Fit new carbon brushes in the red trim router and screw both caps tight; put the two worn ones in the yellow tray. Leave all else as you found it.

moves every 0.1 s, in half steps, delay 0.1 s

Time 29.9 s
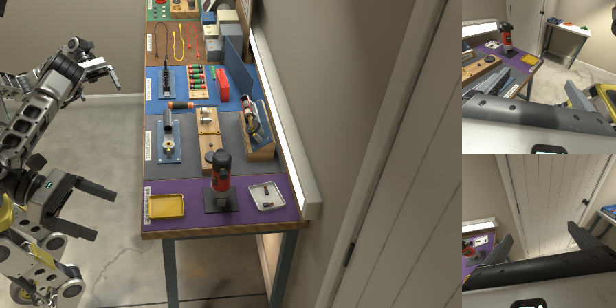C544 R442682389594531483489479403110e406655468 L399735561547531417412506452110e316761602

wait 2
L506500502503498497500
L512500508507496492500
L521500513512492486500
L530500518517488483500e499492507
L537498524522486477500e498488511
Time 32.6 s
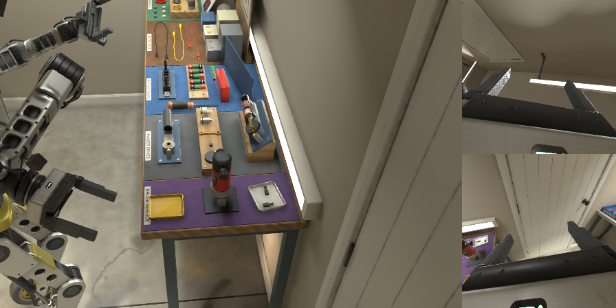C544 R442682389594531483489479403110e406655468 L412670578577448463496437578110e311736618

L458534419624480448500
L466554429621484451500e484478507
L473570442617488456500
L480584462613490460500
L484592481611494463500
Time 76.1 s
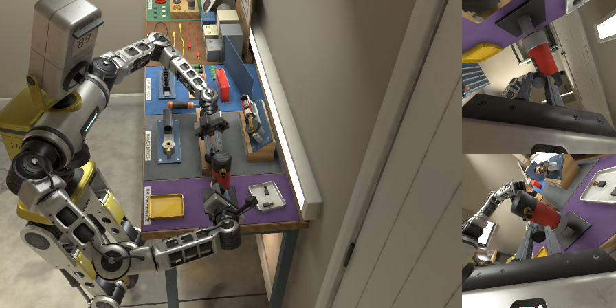C544 R498757477490529595572568487025e435742403 L493756515510529405578439490025e440722618

R486526488467506514500 L485526508534508485500
R486526488466508513500 L485526508534508485500
R488526487466510513500 L485526508534510485500
R486526488467510511500 L484526507534512485500
R488524490467512511500 L484526507533514486500
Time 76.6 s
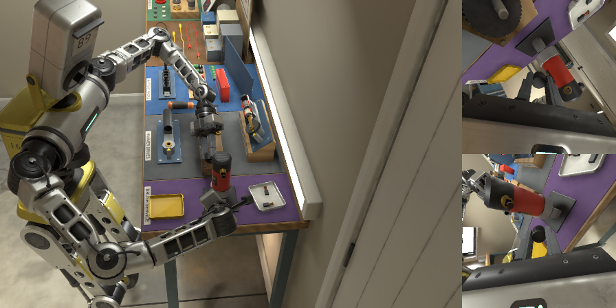C544 R494764474491556582561568460025e434735398 L489763517509556418567435464025e440717618

R488524492467512511500 L485526505534514487500
R488524495468512510500 L486524501533516489500
R487524500468514510500 L490522497533516489500e535484477
R487522502467516508500 L490522494533516492500
R489522504468516507500 L490522494533516492500
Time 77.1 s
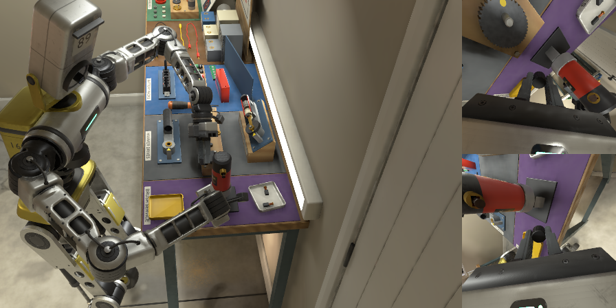C544 R491770473494578562548557433025e435728396 L485770517506578437553444436025e446713614

R489522504468516507500 L488524495533518492500
R486520504468516507500 L488522495532520493500
R486520504468516504500 L490520494531520495500
R487520502468518504500 L490520494531520495500
R489520501468518504500 L490520494532520496500e544480448
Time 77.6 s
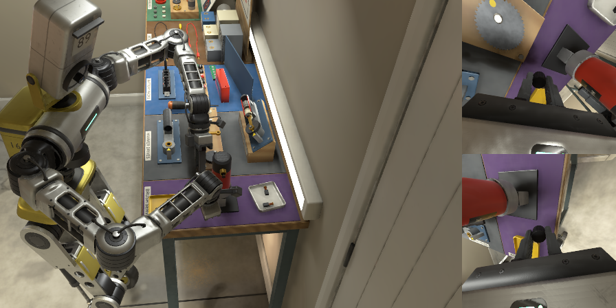C544 R487776474497593537534536413025e440721400 L482776516503593463536464414025e457711605

R487520502469518502500 L488520495533520499500e544480443
R487518502469518500500 L488518495533520499500
R487518502470518498500 L488520495531520500500
R489524501472516499500 L488524495528518501500
R492530501477514499500 L491528495523516501500
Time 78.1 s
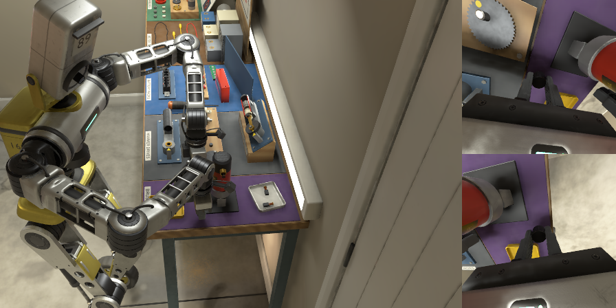C544 R484782474500600509517509402025e446717408 L479781514501600491518491402025e468707590

R494534500487510500500e512500523 L494534498513510500500
R496536502494504500500e505508512 L498536499504504501500
R499524502 L500526500
R500514500 L500514500
L500506500
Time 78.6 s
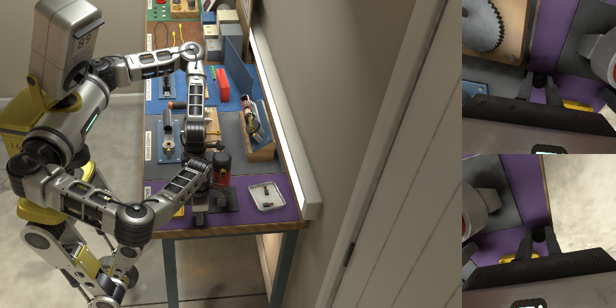C544 R483789474500600500512500401025e448718413 L478789514500600500512500401025e472709582

R500502500
hold
hold
R500500500500500500517 L500502500500500500517
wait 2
L500500500
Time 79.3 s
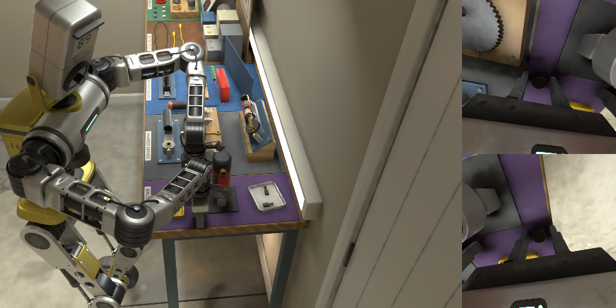C544 R483790474500600500512500401042e448718413 L478790514500600500512500401042e472710581

R500494500 L500496500
R500474500 L500474500
R500454500 L500452500500502500500
R503460500503494500500 L503460500497508497500
R506476502507486501497 L506476500494514498497
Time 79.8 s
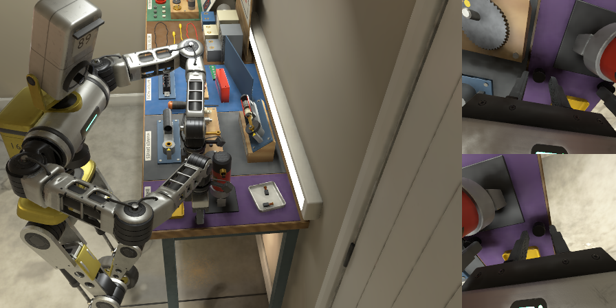C544 R483783474500600500512500401042e448716412 L478783514500600500511500401042e472707582

R511482502511478499500 L510482501489522498500
R513478500514472499496 L513478500485528495500
R511476502516468500500 L514476502485532495500
R513476503517466499500 L513474500484532494496
R514474502518468497500 L514474502484532494500
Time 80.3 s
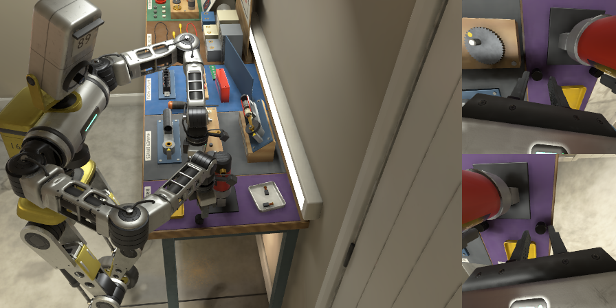C544 R486777475499599512536512407036e446715409 L481777514502599488486488402035e469706589

R514474502517468496496 L514474502485532493500e482494527
R514474502517468496500 L514474502485532490500e480490530
R514474502517468496500 L511474502485532490496e481500526
R513474503516468493500 L513474503485532490500e479504527
R513474503518468492496 L514474502485532490500
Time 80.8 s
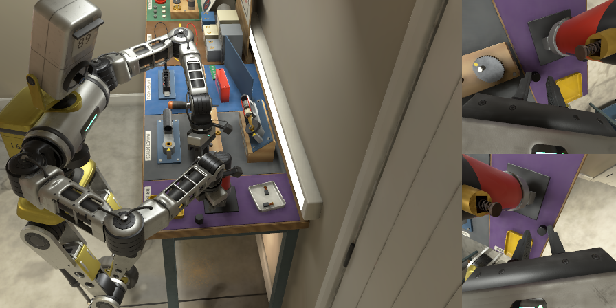C544 R490770475497596528562523425032e444715406 L485770515504596473457477413031e463705597

R513474500518468492500 L514474502485530487500
R513474500516470490500 L514474502486530485497
R513474503518470489500 L513474500486530485500
R513474503518470489500 L513474500486530485500
R514474502518470489500 L514474502485530484500
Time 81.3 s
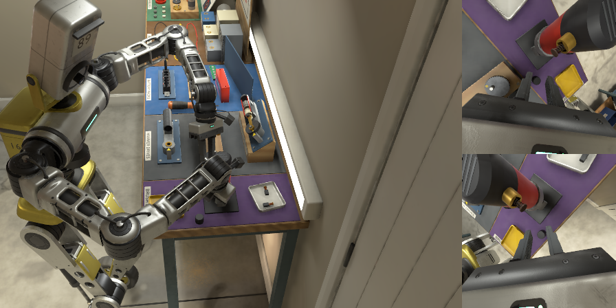C544 R493763476496591542583527451028e443717404 L489763515506591458431474432028e458706604

R514472502519472487497 L514474502486530483500
R514472502517472486500 L513474503487528481500
R513472500517472486500 L514472502486528480500
R513474503519472484500 L514472502486528480500
R514474502519472484500 L514472502486526480500
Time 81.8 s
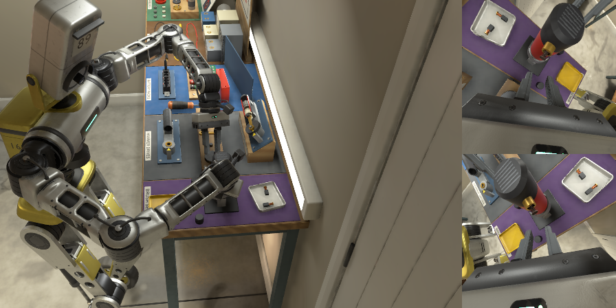C544 R497755476494583555596521479025e443719403 L492755516508583445412480457028e454708608

R514472502518474482500 L514472502487526478500
R514472502518476482500 L513472503487526478500
R513474503518476482500 L513474500487526478500
R510476506517476483500 L513476498489522480500
R507482511513482488500 L511482491490516484500
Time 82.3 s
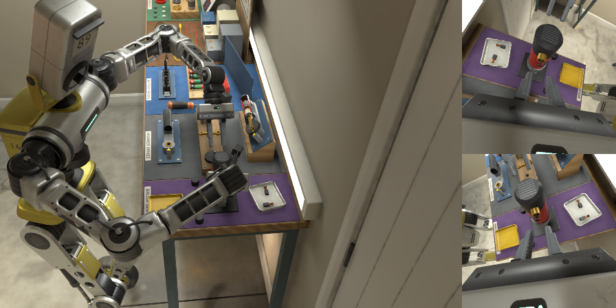C544 R501748477493574567600505505025e443721404 L496748516508574433402495482028e450710611

R503488515507490492500 L506488487495510490500
R501494511503496497500 L503494490498506496500
L501498496
hold
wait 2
R499506507 L501506493
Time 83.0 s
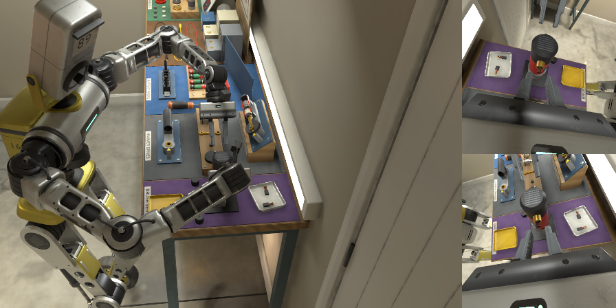C544 R501746479491571570599500512025e444721406 L497746514508571430401500489028e451710611

R498512514 L502512486e507498495
R499516520 L503516481e513494488
R497516521 L503514479
R497512516 L502512483
R499506510 L501506490
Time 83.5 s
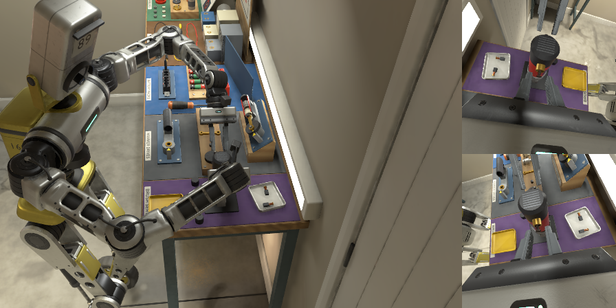C544 R501749483491571570599500512025e445723408 L498749510508571430401500489028e453710609

L501502496
hold
R500500500
R500500500500500500475 L500500500500500500472
hold
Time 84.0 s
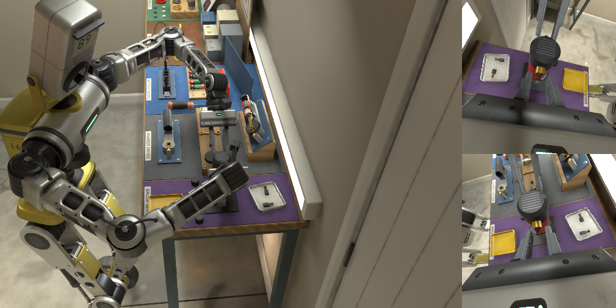C544 R501750484491571570599500512025e445723408 L498750509508571430401500489028e454710608

hold
hold
L500500503
R501500493 L498500509
R502500486 L497500516
R504500474 L496500526
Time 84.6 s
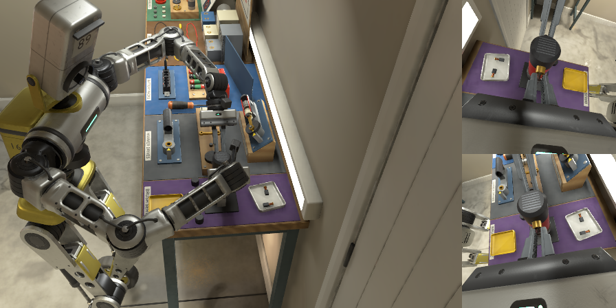C544 R501750484491571570599500512009e445723408 L498750509508571430401500488010e454710608

R502500467 L494502532
R496504468 L488506526500502500500
R485510474500498500500 L475516510500504500500
R461522487500494500500 L456532483500508500500
R435534502500490500500 L439546461500512500500
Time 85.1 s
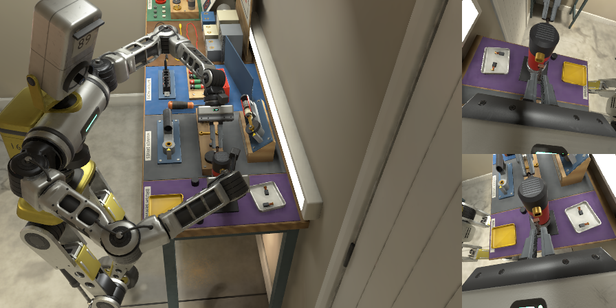C544 R500751476491571570599500512009e442724404 L495751515507571430401500490010e449711613

R418544509500486500500e464522462 L428552446500516500500
R413546512500486500500 L426554442500516500500
R412548514502486501500 L427556440500516500500
R412548514502486501500 L428556443500516500500
R410546513500486500500 L429556444499516502500
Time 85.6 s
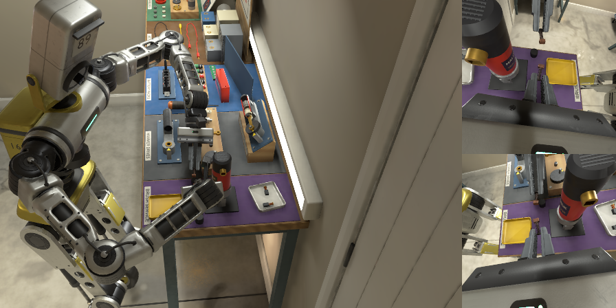C544 R479762479484571569597500523009e433731395 L476765502498571430400500503010e454715608

R410546513500486500500 L435556450499514502500
R416548512500488500500 L455548464500510500500
R424550511499488502500 L474538481e515514479
R445544508499492502500 L488522492500502500500
R469534505500496500500
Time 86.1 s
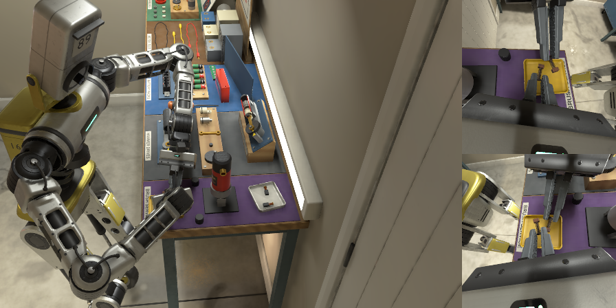C544 R456775482475571566594500535009e424737390 L462778491490571430401500514010e461722599

R487520502
R497506500500498500500
hold
hold
R503514500 L503512500
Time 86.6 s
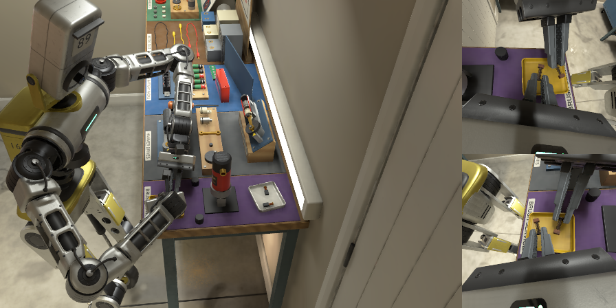C544 R452780483474571565593500537009e423739389 L461779491490571430401500514010e462722599

R503526500 L504526498
R501534498 L503534497
R503532497 L501534498
R503524497 L501524498
R501514498 L500512500
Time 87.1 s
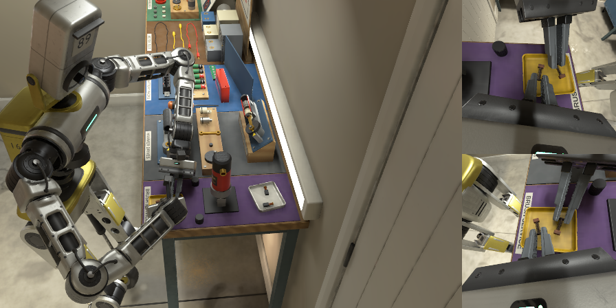C544 R452786483474571565593500537009e422742390 L462786490490571430401500514010e462725597

L500504500
R500500500500500500512 L500502500500500500512
hold
hold
hold
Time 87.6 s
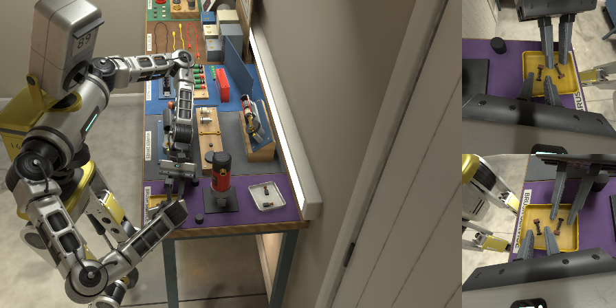C544 R452788482474571565593500537021e422743391 L462788490490571430401500514022e462726597

R500496500 L500496500
R500476500 L500476500
R500460500499506504500 L502456501
R500470500489530528500 L509452505503494503500
R500488500477558554500 L518454510508488507500
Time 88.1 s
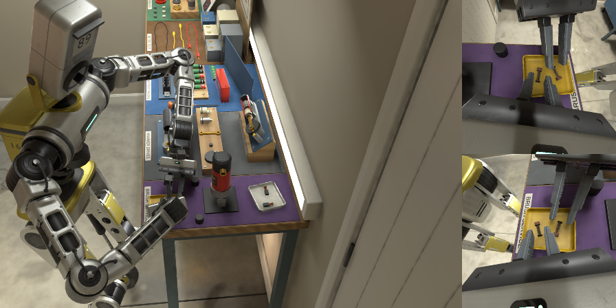C544 R452783482474571566593501536021e422741390 L462783490490571430401500514022e462724598

R500498500472572566500 L531442516514480512500e502458507
R499500502473574569500e507482495 L540426521518474516500e503446503
R498500499473574569500 L546418523518470516500e502444504
R501500498471574567500 L547416525518468516500
R500500500471574567500 L547416525517468514500
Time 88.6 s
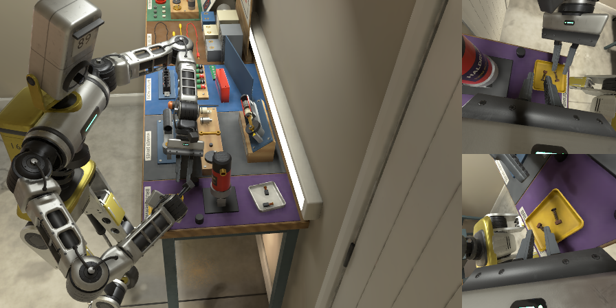C544 R452782482474571566579555472021e424737389 L471765495495578438401489494022e462712600

R503500500472570563506 L546416523517468514500
R512494492477546539500 L546416523517468514500
R524486484481520510509 L546418523516468512500
R539476473476510498500 L549422523515468510500
R551468465468508494504 L554430523515466510500e504454480
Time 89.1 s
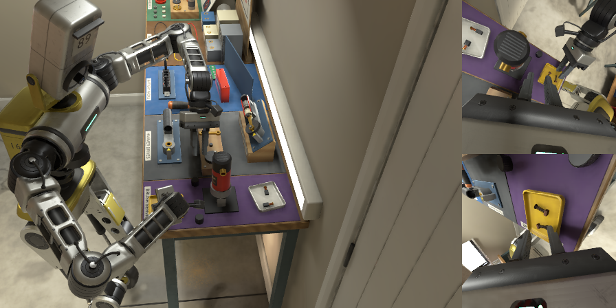C544 R455780481475574562527567431032e426732389 L483742501502587451410480462022e462700598

R559464461466510494500 L570452520515464510500e509458471
R562464458465510491505 L584476519515464507500
R561462457465510491500 L590498514515466507500
R559462459465512491500 L592514510513464506500
R552466455465512491500 L580538495513464503500
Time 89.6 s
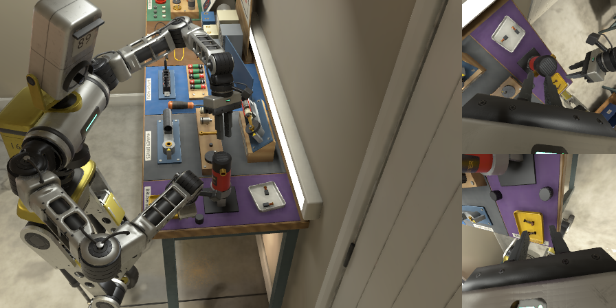C544 R470771470485591538523541411041e434719392 L503732507507593464429480433022e466691589

R541472449467512490500 L567560484513464503500
R521482436465512488500 L556574474511464502500
R502492430468510488500 L552580471511462499500
R492498438474508491500 L550584469511462499500
R492500454482506493500e483484483 L550584469511464499500
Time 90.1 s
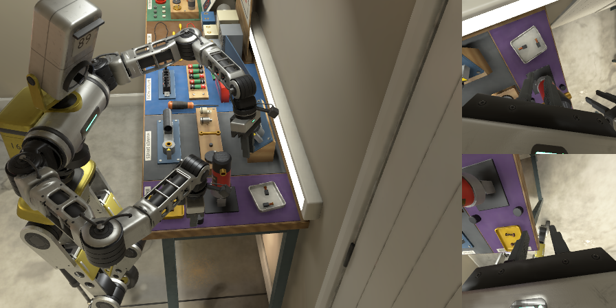C544 R478764455497600508515509401041e435709393 L521747502514597479457487411022e473694573

R497502476490504497500e492486493 L552584471510464498500
L550582469510462495500
L549582471510464495500
L545578472508466497500
L531568479505476497500
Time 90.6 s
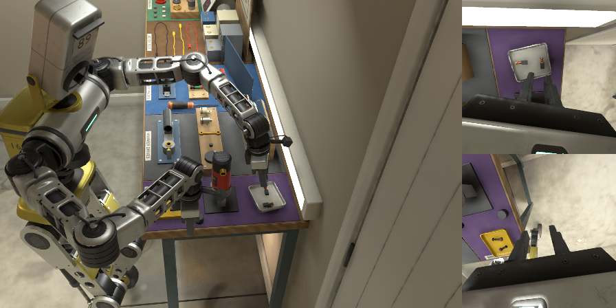C544 R477765448500600500512500401041e433706392 L535769494520598495490497401022e477704551

L519550487503486497500
L510526495501494498500
L501510498
hold
hold
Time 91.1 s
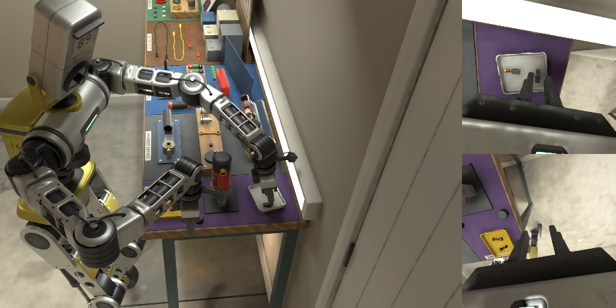C544 R477765448500600500512500401041e433706392 L539780491521598501503500400022e477712540

L500508500501500498478
L500518500
L498526499500500500500
L500526500
L500522500
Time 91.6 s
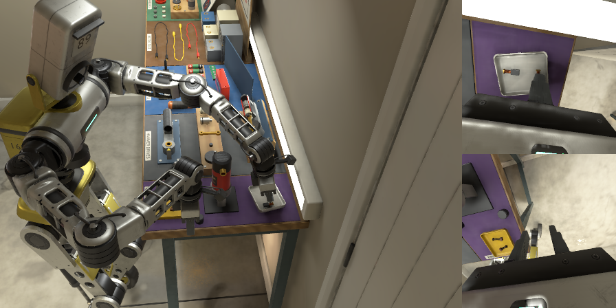C544 R477765448500600500512500401041e433706392 L539783491522598501503500400000e477714539

L500516500
L498512499
L498508499
hold
R500500500
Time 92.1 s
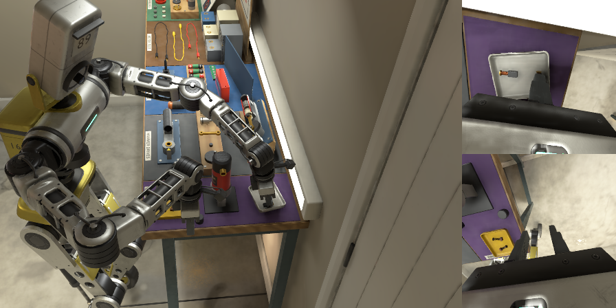C544 R477765448500600500512500401041e433706392 L539787491522598501503500400000e476716539

L497504503
L493504505
L489504509
L487504512
L488504514
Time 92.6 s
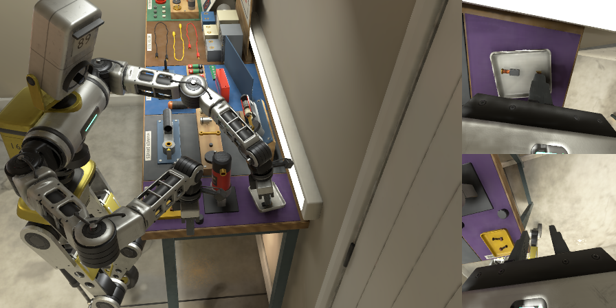C544 R477765448500600500512500401041e433706392 L538787492522597501503500400000e477715541

L491504511
L495504506
L497500503
L499484502
L500468503500500500511
